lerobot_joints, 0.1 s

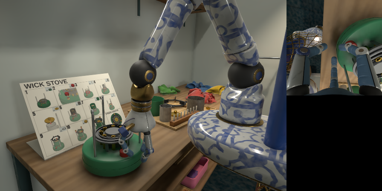R joints -59 29 2 120 -9 29 88, 268 339 79, 6 -1 -100, 94 -33 6, 39, tips 0 -29 146, 21 10 144, -26 15 146. Torso joints 574. Base. Camera -51 717 394, 60 -76 -25, -78 -63 1
{"j1.pos": -58.6, "j2.pos": 29.3, "j3.pos": 2.3, "j4.pos": 120.3, "j5.pos": -9.3, "j6.pos": 29.4, "j7.pos": 87.8, "grip.pos": 27, "thumb_x.pos": 0.0, "thumb_y.pos": -29.4, "thumb_z.pos": 146.0, "index_x.pos": 21.0, "index_y.pos": 9.8, "index_z.pos": 144.2, "middle_x.pos": -26.1, "middle_y.pos": 14.7, "middle_z.pos": 146.5, "t1.pos": 573.8, "forward.pos": 0.0, "left.pos": 0.0, "turn_left.pos": 0.0}

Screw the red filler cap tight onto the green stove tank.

{"j1.pos": -57.9, "j2.pos": 31.2, "j3.pos": 2.5, "j4.pos": 116.5, "j5.pos": -9.0, "j6.pos": 31.4, "j7.pos": 86.9, "grip.pos": 31, "thumb_x.pos": 0.0, "thumb_y.pos": -29.4, "thumb_z.pos": 146.0, "index_x.pos": 27.0, "index_y.pos": 16.8, "index_z.pos": 147.2, "middle_x.pos": -25.9, "middle_y.pos": 14.6, "middle_z.pos": 146.4, "t1.pos": 573.7, "forward.pos": 0.1, "left.pos": 0.0, "turn_left.pos": 0.0}
